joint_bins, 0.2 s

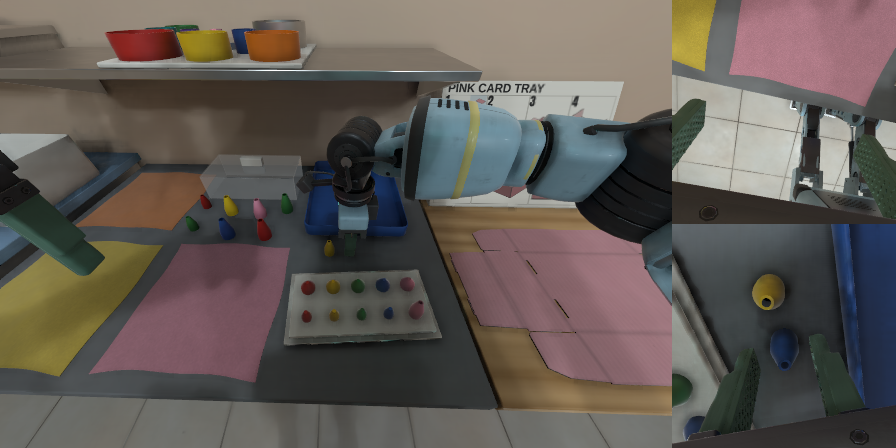R joints 133 13 -101 86 -79 82 -19, 528 -17 37, 1 1 -100, 100 1 1, 38. L joints 16 121 51 127 -47 95 -123, 327 283 237, 0 0 -100, 0 -100 0, 110. Torso joints 347. Base. Head 2 44. Camera 216 2 391, 72 2 -70, 3 -100 0

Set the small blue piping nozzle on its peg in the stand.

126 127 123 128 127 122 128 88 128 128 128 129 128 128 128 255 129 128 128 128 128 128
